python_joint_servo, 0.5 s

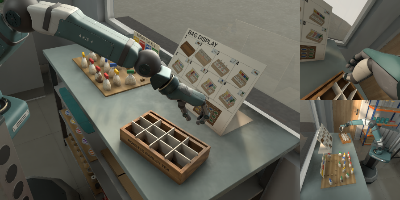R joints 95 35 77 20 12, 17 -722 151, 10 -21 -97, -25 -95 18, 18, tips 16 30 124, 22 63 126, 4 63 125. Torso joints 473. Base. Camera -611 -620 642, 82 5 -57, 10 -99 5
arm.servo_j([1.660, 0.619, 1.340, 0.348, 0.204])
arm.gripper.move(0.018)
arm.move_thumb(0.016, 0.030, 0.124)
arm.move_index(0.022, 0.063, 0.126)
arm.move_middle(0.004, 0.063, 0.125)
torso.move(0.473)
base.move(0.000, 0.000, 0.000)

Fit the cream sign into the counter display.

arm.servo_j([1.574, 0.709, 1.089, 0.489, -0.001])
arm.move_index(0.022, 0.063, 0.125)
